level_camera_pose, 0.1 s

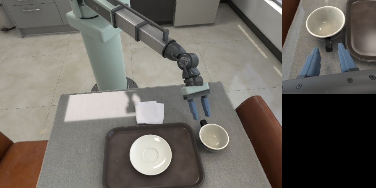R 211 645 429, 22 63 -74, -96 0 -28, 40. Camera 706, -3 76 65, 100 4 0
R553661357522563426404500472040

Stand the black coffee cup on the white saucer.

R554664354521563425404500472040
